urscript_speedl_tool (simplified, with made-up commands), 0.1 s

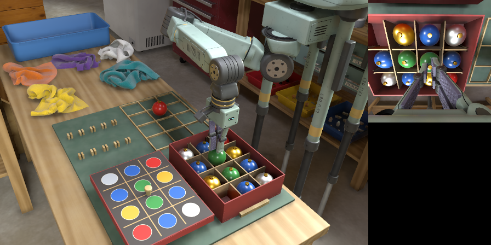R 114 642 798, 0 100 1, -53 -1 85, 8. Base. Camera 751, 1 58 82, 100 -2 0

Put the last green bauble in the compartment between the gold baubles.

speedl(in_tool([0.000, -0.002, 0.067, 0.00, 0.00, 0.00]), a=5)
rq_move(238)
set_base([0.000, 0.000, 0.00])
